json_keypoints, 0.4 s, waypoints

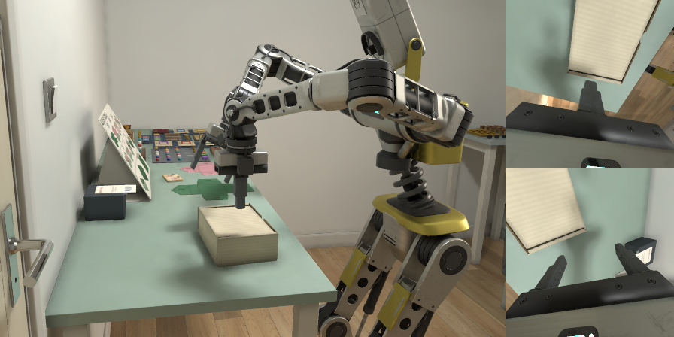R 519 -109 162, 42 -1 -91, 91 -1 42, 91. L 497 125 147, 0 0 -100, -100 -3 0, 0. Base. Camera 761 1150 497, -27 -93 -25, -96 27 3
{"right": {"points": [469.0, -107.0, 270.7, 469.2, -108.1, 138.6, 569.6, -109.4, 185.0]}, "left": {"points": [497.0, 125.0, 267.3, 487.3, 124.5, 147.3, 507.2, 125.2, 147.3]}, "base": [0.0, 0.0, 0.000]}

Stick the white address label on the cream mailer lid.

{"right": {"points": [546.0, -233.9, 263.6, 569.8, -235.2, 131.7, 665.6, -239.2, 203.3]}, "left": {"points": [497.1, 124.8, 267.3, 487.4, 124.4, 147.3, 507.4, 125.0, 147.3]}}
